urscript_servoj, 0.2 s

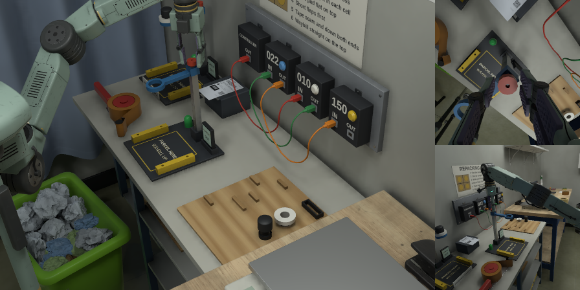R joints -26 123 86 60 62 108 -65, 791 -93 291, 1 -2 -100, 42 -91 2, 39. Torso joints 609. Camera -363 -1208 1165, 60 54 -60, 64 -77 -6
servoj([-0.4608, 2.1432, 1.4931, 1.0495, 1.0777, 1.8858, -1.1262])
rq_move(173)
set_torso([0.609])

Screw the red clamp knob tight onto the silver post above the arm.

servoj([-0.4602, 2.1412, 1.4940, 1.0494, 1.0773, 1.8856, -1.6150])
